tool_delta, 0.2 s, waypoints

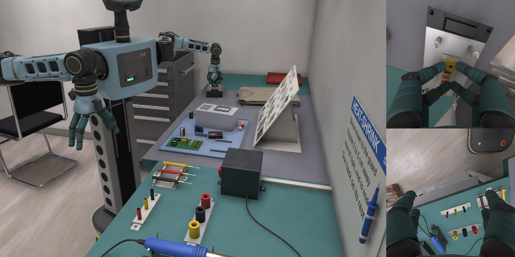R -304 382 792, 0 100 0, 60 0 80, 112, tips 19 -66 131, 19 66 131, -19 66 131, -19 -66 131. L 127 531 1852, -2 99 14, -99 0 -13, 14, tips 19 15 130, 19 -15 130, -19 -6 127, -19 6 127. Base. Camera 602, -1 42 91, 100 2 0

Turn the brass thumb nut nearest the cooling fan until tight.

R500500500500500500500 L504488499510500573486t499487495i500520491m500509495r500490495
